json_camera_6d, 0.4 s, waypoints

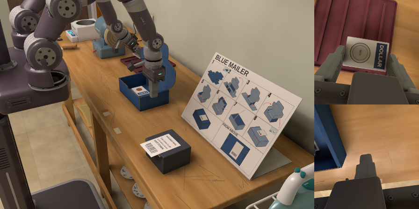R -14 -43 1247, 1 86 52, 48 45 -75, 0. L -97 -275 1667, 49 49 72, 55 46 -70, 81. Base. Camera 724, 0 -86 -52
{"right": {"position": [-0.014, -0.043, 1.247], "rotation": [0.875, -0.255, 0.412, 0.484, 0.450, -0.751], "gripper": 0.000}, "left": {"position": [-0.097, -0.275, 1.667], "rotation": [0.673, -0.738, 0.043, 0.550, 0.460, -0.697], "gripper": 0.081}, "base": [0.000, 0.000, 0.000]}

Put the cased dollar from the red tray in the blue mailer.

{"right": {"position": [-0.013, -0.043, 1.247], "rotation": [0.875, -0.257, 0.411, 0.484, 0.450, -0.751], "gripper": 0.000}, "left": {"position": [-0.200, -0.230, 1.559], "rotation": [0.692, -0.721, 0.022, 0.512, 0.470, -0.719], "gripper": 0.073}, "base": [0.000, 0.000, 0.000]}
